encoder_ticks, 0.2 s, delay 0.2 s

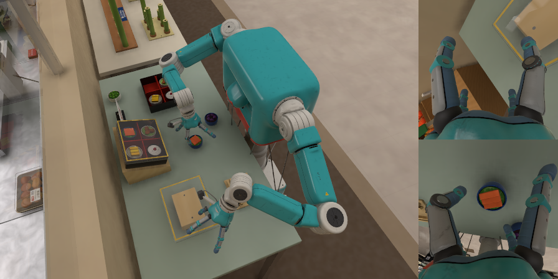R joints 67 21 -62 107 -104 94 45, 326 10 77, -11 15 -98, -66 -75 -4, 95, tips 0 -54 123, 92 0 112, 0 54 123, -97 0 108. L joints 3 70 9 130 -128 87 -56, 414 466 154, 57 16 -81, 5 -99 -16, 126, tips 0 73 123, 73 0 123, 0 -73 123, -73 0 123. Torso joints 464. Base. Camera 482 773 1107, -16 -56 -81, -95 32 -3
2806,2283,1343,3269,869,3122,2556,95,0,-54,123,92,0,112,0,54,123,-97,0,108,2079,2847,2147,3529,597,3042,1409,126,0,73,123,73,0,123,0,-73,123,-73,0,123,464,0,0,2048

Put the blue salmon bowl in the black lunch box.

2774,2283,1307,3249,824,3086,2535,65,0,-41,123,96,0,108,0,39,123,-97,0,108,2079,2847,2147,3529,597,3042,1409,126,0,73,123,73,0,123,0,-73,123,-73,0,123,464,0,0,2048
